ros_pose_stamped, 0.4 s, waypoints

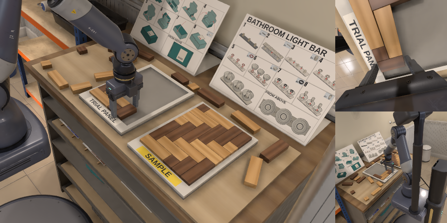R 405 -146 46, 0 0 -100, 100 -1 0, 77. Base. Camera -100 -798 741, 56 51 -65, 72 -69 8
pose: {position: {x: 0.4045, y: -0.1462, z: 0.0457}, orientation: {x: 0.710, y: 0.704, z: 0.000, w: 0.002}}
gripper: {position: 0.0773}
base: {forward: 0.0000, left: 0.0000, turn_left: 0.000}

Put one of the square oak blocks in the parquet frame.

pose: {position: {x: 0.4017, y: -0.1284, z: 0.0798}, orientation: {x: 0.713, y: 0.701, z: 0.000, w: 0.002}}
gripper: {position: 0.0423}
base: {forward: 0.0000, left: 0.0001, turn_left: 0.000}
